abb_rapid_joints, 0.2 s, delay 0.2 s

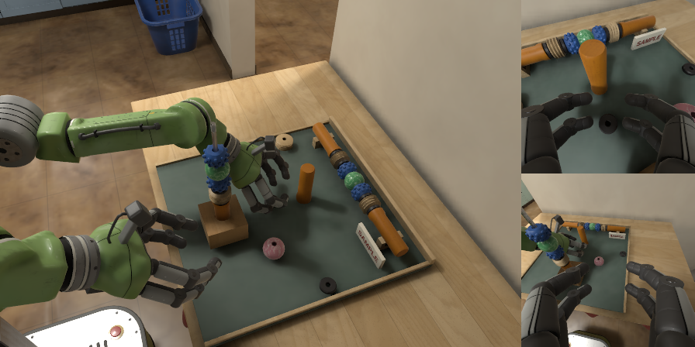R joints 2 -68 56 124 31 -71 96, 419 -163 228, 78 16 -60, 19 -98 0, 53, tips 18 -34 146, 18 34 147, -18 34 147, -18 -34 147. L joints -14 -4 34 66 26 -62 93, 635 20 51, 63 -30 -72, -43 -90 0, 40, tips 18 28 131, 18 -28 130, -18 -28 131, -18 28 131. Torso joints 787. Base. Camera 402 -460 731, 23 61 -76, 94 -35 1
T_ROB_R: MoveAbsJ [1.7,-67.6,55.5,124.4,31.5,-71.1,96.3], vmax, fine, tool0;
T_ROB_R: g_MoveTo 52.5;
T_ROB_R: Set_thumb [18.4,-34.2,146.3];
T_ROB_R: Set_index [18.4,34.4,146.7];
T_ROB_R: Set_middle [-18.4,34.1,146.7];
T_ROB_R: Set_ring [-18.4,-33.9,146.7];
T_ROB_L: MoveAbsJ [-14.5,-4.3,34.0,66.1,26.1,-61.6,92.7], vmax, fine, tool0;
T_ROB_L: g_MoveTo 40.4;
T_ROB_L: Set_thumb [18.4,28.3,130.9];
T_ROB_L: Set_index [18.4,-28.1,130.4];
T_ROB_L: Set_middle [-18.4,-27.9,131.0];
T_ROB_L: Set_ring [-18.4,28.1,130.5];
Set_torso [787.2];
Set_base [0.0,0.0,0.0];

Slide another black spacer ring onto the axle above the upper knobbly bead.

T_ROB_R: g_MoveTo 52.8;
T_ROB_R: Set_thumb [18.4,-34.3,146.3];
T_ROB_R: Set_index [18.4,34.5,146.7];
T_ROB_R: Set_middle [-18.4,33.8,146.4];
T_ROB_R: Set_ring [-18.4,-33.8,146.4];
T_ROB_L: MoveAbsJ [-14.6,-3.9,32.7,65.1,25.6,-59.4,91.7], vmax, fine, tool0;
T_ROB_L: Set_thumb [18.4,29.2,130.9];
T_ROB_L: Set_index [18.4,-28.6,130.3];
T_ROB_L: Set_middle [-18.4,-27.6,130.9];
T_ROB_L: Set_ring [-18.4,27.8,130.4];
